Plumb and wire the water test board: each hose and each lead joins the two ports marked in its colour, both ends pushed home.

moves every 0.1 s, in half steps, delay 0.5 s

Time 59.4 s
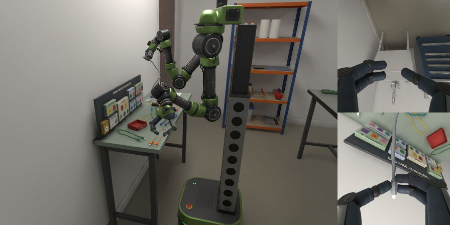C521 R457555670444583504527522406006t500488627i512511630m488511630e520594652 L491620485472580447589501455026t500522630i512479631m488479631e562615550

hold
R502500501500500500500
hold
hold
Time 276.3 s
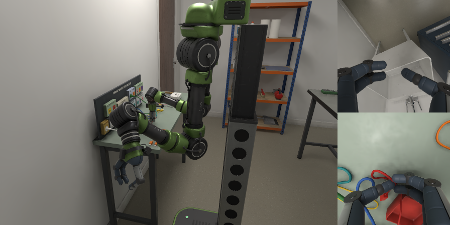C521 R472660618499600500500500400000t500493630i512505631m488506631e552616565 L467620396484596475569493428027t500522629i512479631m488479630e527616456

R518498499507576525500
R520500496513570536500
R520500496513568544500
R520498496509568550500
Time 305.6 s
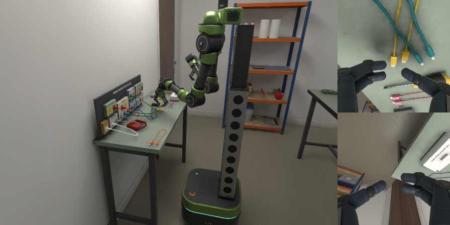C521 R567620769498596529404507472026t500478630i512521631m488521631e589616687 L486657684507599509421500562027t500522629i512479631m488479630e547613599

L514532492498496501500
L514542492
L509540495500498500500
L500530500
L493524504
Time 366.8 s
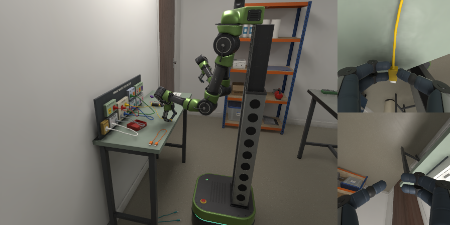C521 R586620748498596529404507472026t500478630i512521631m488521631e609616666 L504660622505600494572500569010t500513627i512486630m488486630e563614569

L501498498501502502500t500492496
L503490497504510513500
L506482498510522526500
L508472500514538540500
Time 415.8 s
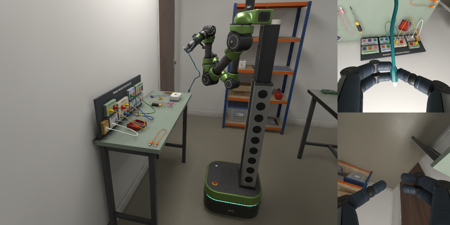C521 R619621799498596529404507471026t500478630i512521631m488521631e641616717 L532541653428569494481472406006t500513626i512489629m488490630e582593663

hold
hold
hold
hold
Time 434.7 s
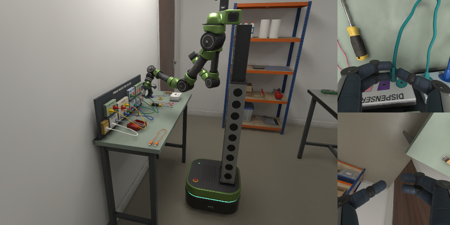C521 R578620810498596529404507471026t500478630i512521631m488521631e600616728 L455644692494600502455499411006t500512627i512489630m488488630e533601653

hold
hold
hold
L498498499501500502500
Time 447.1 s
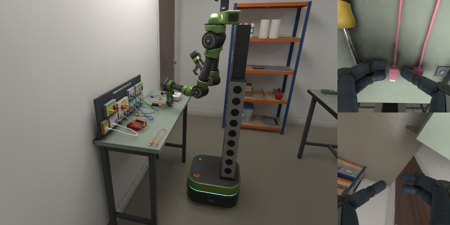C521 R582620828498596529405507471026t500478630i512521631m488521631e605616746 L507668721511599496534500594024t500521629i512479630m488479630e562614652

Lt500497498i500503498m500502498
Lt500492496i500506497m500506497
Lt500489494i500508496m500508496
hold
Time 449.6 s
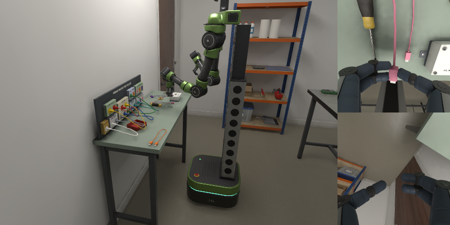C521 R582620828498596529405507471026t500478630i512521631m488521631e605616746 L507644722507600497536500593010t500514627i512487630m488486630e560613653

L503464497491560561500
L503466497489562560500t500492496i500510494
L503468497484562559500
L503468497479562556500
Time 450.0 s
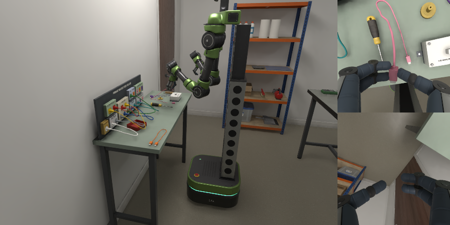C521 R582620828498596529404507471026t500478630i512521631m488521631e605616746 L506631722470595503560516579010t500514627i512487630m488486630e566615651

L503470497477562555500
L501470498472562554500
L501472496470562553500
L501470496467562550500
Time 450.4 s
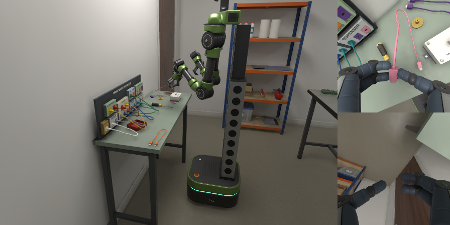C521 R582620828498596529405507471026t500478630i512521631m488521631e605616746 L506625722444582513572541556010t500514627i512487630m488486630e570616647

L501470496462562549500
L501470498460562548500
L499470498457560546500
L499470498454558543500
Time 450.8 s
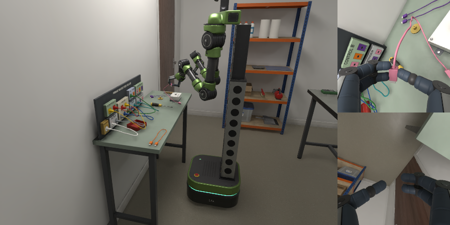C521 R582620828498596529405507471026t500478630i512521631m488521631e605616746 L506620722427563527568570521010t500514627i512487630m488486630e575616642

L499468496452558542500
L499470496449556540500
L499468496447554539500
L499468498446550535500t500493497
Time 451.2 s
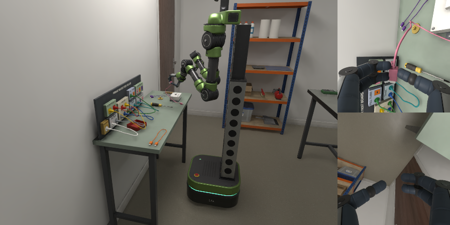C521 R582620828498596529405507471026t500478630i512521631m488521631e605616746 L505614722424549542545587481010t500514627i512487630m488486630e578616638

L499466498445548533500
L498466501442546530500
L498466501442544528500
L498464501439540527500
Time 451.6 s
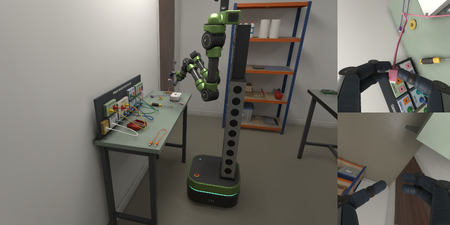C521 R582620828498596529405507471026t500478630i512521631m488521631e605616746 L505609722429544555511583446010t500514627i512487630m488486630e578616637

L500464500439538525500
L500460500437536521500
L500460500436532517500
L498458501435530513500
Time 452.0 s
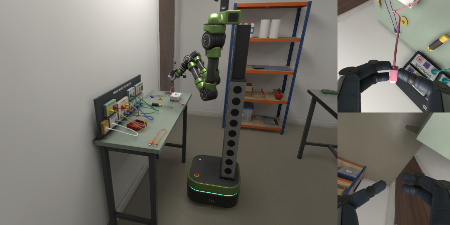C521 R582620828498596529405507471026t500478630i512521631m488521631e605616746 L504603722437552558473556422010t500514628i512487630m488486630e575616642

L499456502434526511500
L499448502433524507500
L499446502437520506500
L500460500455514503500
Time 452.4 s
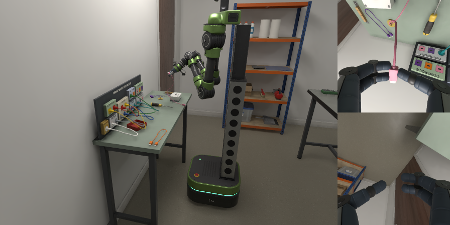C521 R582620828498596529405507471026t500478630i512521631m488521631e605616746 L504597722442563552452525416010t500514628i512487630m488486630e573616649

Li500511493m500508496
hold
hold
hold
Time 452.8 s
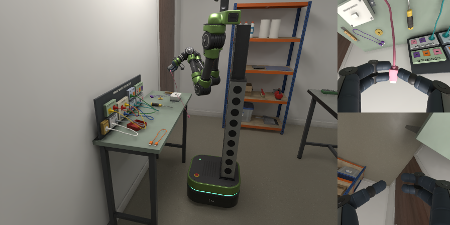C521 R582620828498596529405507471026t500478630i512521631m488521631e605616746 L503590723444576533439489422010t500514628i512487630m488487630e568613661

L501498498
hold
hold
hold
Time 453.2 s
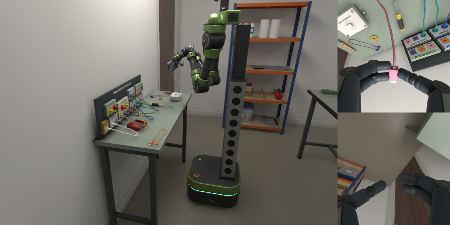C521 R582620828498596529405507471026t500478630i512521631m488521631e605616746 L503586723445580524435477427010t500514628i512487630m488487630e566610669

hold
L499456498492506502500
L496412499487512504500
L494370502492516507500
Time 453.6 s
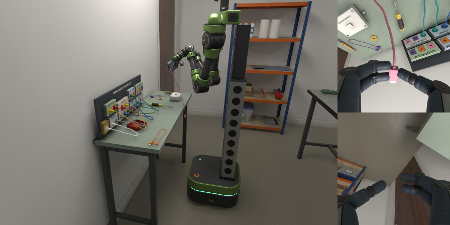C521 R582621828498596529405507471026t500478630i512521631m488521631e605616746 L503586723445580524435477427010t500514628i512487630m488487630e566610669

L494352500503516510500
L491342492512514513500
L488342481517510516500
L477352459518502520500
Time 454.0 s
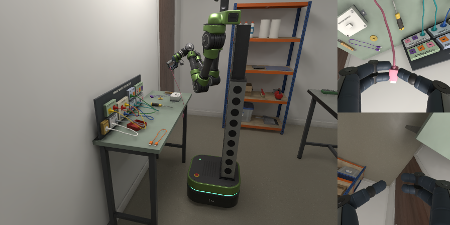C521 R582620828498596529405507471026t500478630i512521631m488521631e605616746 L503583723445580523434475429010t500514628i512487630m488487630e565610670

L466366435518496520500
L451394406516486518500
L436422385511476516500
L423454375501468510500
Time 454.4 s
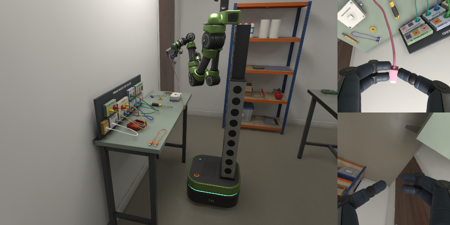C521 R582621828498596529404507471026t500478630i512521631m488521631e605616746 L501554723442575531429472435010t500514628i512487630m488487630e557598690

L419484376494464502500
L438536398485470492500
L466584422480478483500
L495622456474490475500
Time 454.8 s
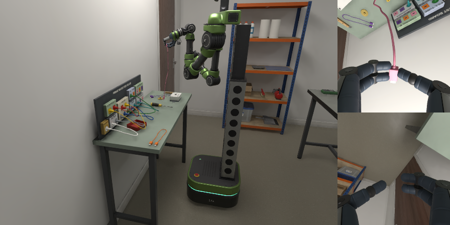C521 R582621828498596529405507471026t500478630i512521631m488521631e605616746 L493534709432566534437472428010t500514628i512487630m488487630e545588697

L513642481471496467500
L520650502468502464500
L515654516468506462500
L502652529479508465500
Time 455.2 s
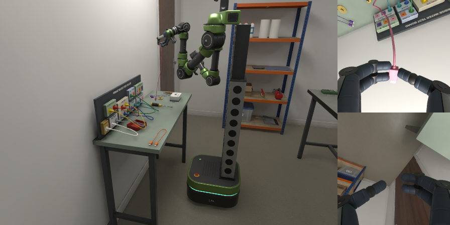C521 R582620828498596529405507471026t500478630i512521631m488521631e605616746 L481535692429568519449469420010t500514628i512487630m488487630e535587692

L487650541493504471500
L477648549511500476500
L474646552527494477500
L472646552537486478500
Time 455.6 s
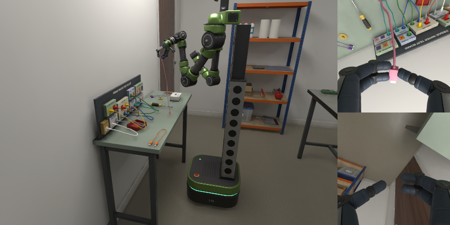C521 R582620828498596529404507471026t500478630i512521631m488521631e605616746 L483563690445584502443465426010t500514628i512487630m488487630e545602676

L470644553541478477500
L464642555540472473500t500493498i500511492
L460642556535468471500
L451640552522468468500
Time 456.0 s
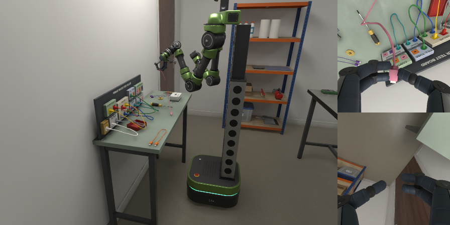C521 R582621828498596529405507471026t500478630i512521631m488521631e605616746 L480590698460592504437476426010t500514628i512487630m488487630e552608667

L443638546511470467500
L432632539502474470500
L426626531497480476500
L426610524494484481500t500491496m500506497
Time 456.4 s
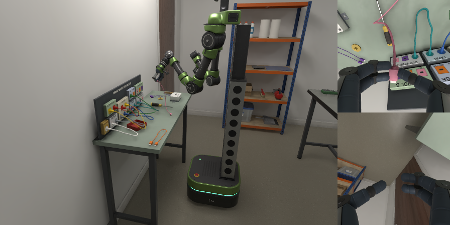C521 R582620828498596529405507471026t500478630i512521631m488521631e605616746 L475612707471594519445499416010t500514628i512487630m488487630e553610663

L430590519495490485500
L440562516497494490500
L451540511
L469518507
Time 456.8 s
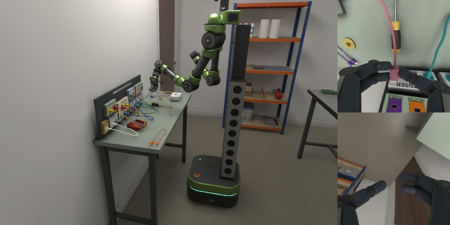C521 R582620828498596529405507471026t500478630i512521631m488521631e605616746 L464639715487597519463513408010t500515629i512488629m488487630e542605667

hold
hold
hold
hold
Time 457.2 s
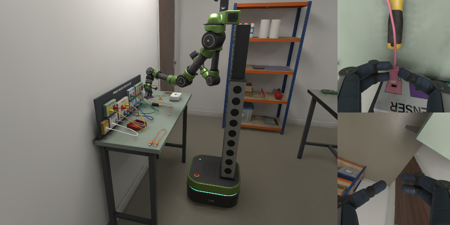C521 R582620828498596529405507471026t500478630i512521631m488521631e605616746 L454652718494598516469514406010t500515629i512487629m488487630e533598672

hold
L498498499496498501500
L496498499492496502500
L496498499489494503500
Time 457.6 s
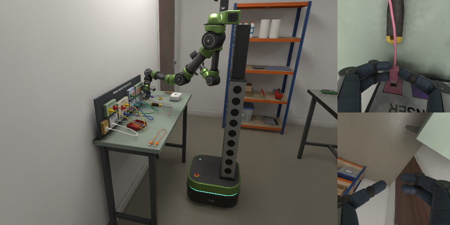C521 R582620828498596529405507471026t500478630i512521631m488521631e605616746 L451654719493598516469514406010t500515629i512487629m488487630e530595674

L496498499489494503500
L496498499
L492498500
L490498501
L489498499
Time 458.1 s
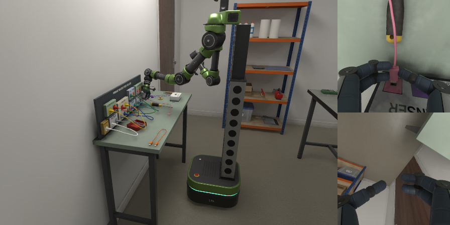C521 R582620828498596529405507471026t500478630i512521631m488521631e605616746 L451654719493599515470512405010t500515629i512487629m488487630e529594675

L488498502
L486498502t500491495i500510494
L486498502
hold
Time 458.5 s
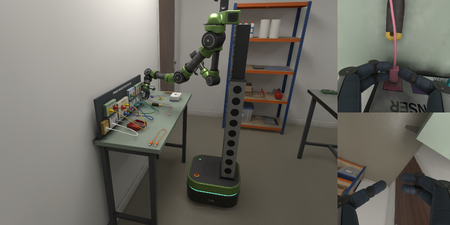C521 R582620828498596529405507471026t500478630i512521631m488521631e605616746 L449654719491599509472506404010t500515629i512487629m488487630e527591678

hold
hold
hold
hold
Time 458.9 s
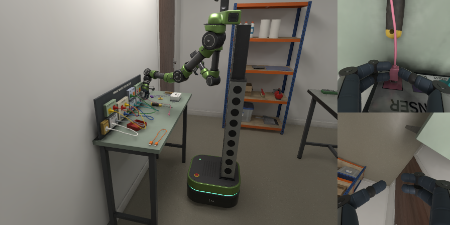C521 R583620828498596529404507471026t500478630i512521631m488521631e605616746 L448654719491599509472506404010t500515629i512487629m488487630e526590679

L486492502501500502500t500487492i500513491m500510495
L480490504501500504500t500486491i500514491m500511494
L477488507t500486491
L473488508t500485489i500513494m500512493
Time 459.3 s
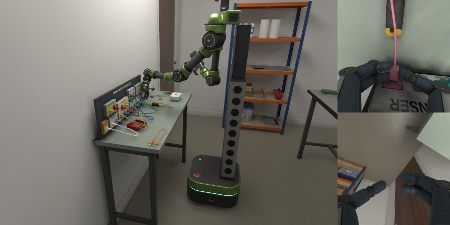C521 R582620828498596529404507471026t500478630i512521631m488521631e605616746 L448654719491599509472506404010t500515629i512487629m488487630e526590679

Lt500484489
hold
L488492502
L498494499
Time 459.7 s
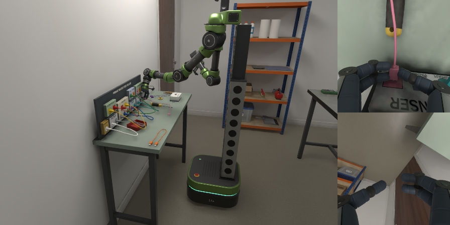C521 R583620828498596529404507471026t500478630i512521631m488521631e605616746 L448654720490599509472506404010t500514628i512487629m488487630e525589679

L503494497
L505494496
L502494499
L496494501
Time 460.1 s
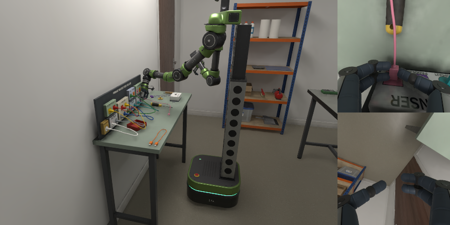C521 R583620828498596529404507471026t500478630i512521631m488521631e605616746 L447654720490599509472506404010t500514628i512487629m488487630e525589679

hold
hold
hold
Lt500485490
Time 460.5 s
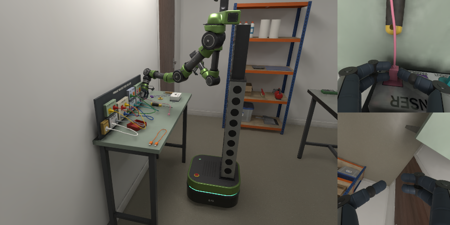C521 R582621828498596529405507471026t500478630i512521631m488521631e605616746 L447654720490599509472506404009t500514627i512487630m488487630e526590678

L496494499
L496494499501500502500
R494500487502492499500 Lt500492496i500507497m500506497
R481502466506480500500 L498498499t500501500i500501500m500501500
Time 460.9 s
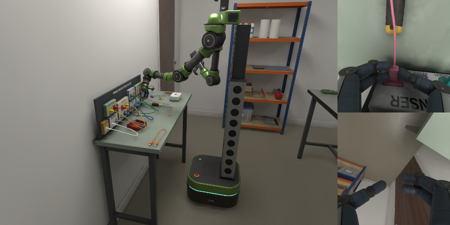C521 R582620828498596529405507471026t500478630i512521631m488521631e605616746 L447654720490599509472506404009t500514628i512487630m488487630e526590679

R459506441504462499500 Lt500501500i500499500m500499500
R436510419496446499500 Lt500502500i500497500m500497500
R414514415489432499500 Lt500503499i500496500m500496499
R400514425489422499500 L499496498t500505500i500494500m500493499
R394512438491416498500 L504484499t500505501i500494501m500493500
R390512441493414498500 L507466496m500493501
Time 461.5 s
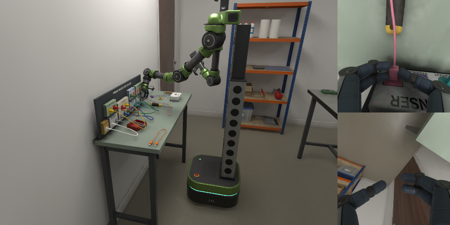C521 R580621825496595531407508465026t500478630i512521631m488521631e608616741 L447654720490599509472506404011t500515628i512487630m488487631e526590678

R389512437495414497500 L516442485500496500500i500498500m500495501
R393512430495412497500 L527416465500490500500t500501501
R400510417495412497500 L533406448501488504500m500501500
R409508406495412497500 L536412439507494515500
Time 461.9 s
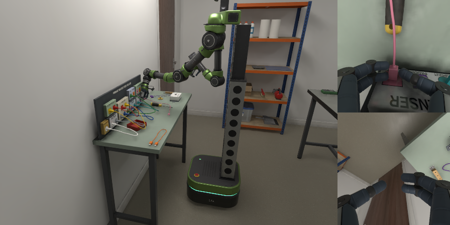C521 R568623813488596524424507435026t500478630i512521631m488521631e614615737 L447654719489599509472506404018t500519628i512483630m488484630e526590678

R417508398497412497500 L539424428509498524500m500502500
R424508391497412497500 L548432415510498533500
R431510387499412496500 L556442393508490535500
R435510382499412496500 L568458371507482536500
